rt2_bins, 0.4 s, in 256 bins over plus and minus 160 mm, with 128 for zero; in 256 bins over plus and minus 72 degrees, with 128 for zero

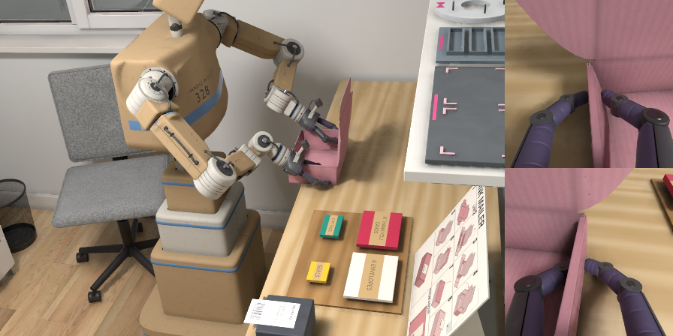R 488 -114 17, 82 7 -56, 8 -100 -2, 0, tips 0 -17 145, 0 0 145. L 489 120 37, 85 -4 -53, -4 -100 1, 10, tips 0 21 144, 0 -6 145. Base. Camera 846 -1773 1140, -29 80 -53, 96 27 -11

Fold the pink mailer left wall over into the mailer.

0 128 128 128 128 128 128 255 128 128 128 128 128 128 128 128 122 128 128 128 255 128 138 132 128 115 137 128 128 128
